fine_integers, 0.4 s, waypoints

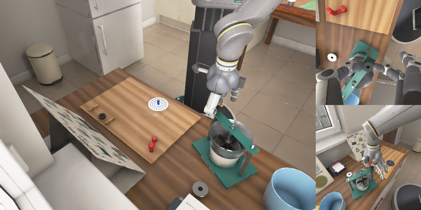R 598 48 923, 0 0 -100, -93 36 0, 24, tips 0 -26 157, 30 95 176, 0 22 159, -30 94 176. Base. Camera 1193 -23 1461, -72 -16 -68, -22 98 -1
59848,4754,92293,-17775,25903,34,2406,0,-2557,15727,3034,9497,17593,0,2179,15931,-3034,9447,17647,0,0,0

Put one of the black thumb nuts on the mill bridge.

60049,4849,92241,-20644,23690,33,2806,0,-2863,15726,3034,9476,17601,0,2427,15960,-3034,9436,17656,-17,0,-7
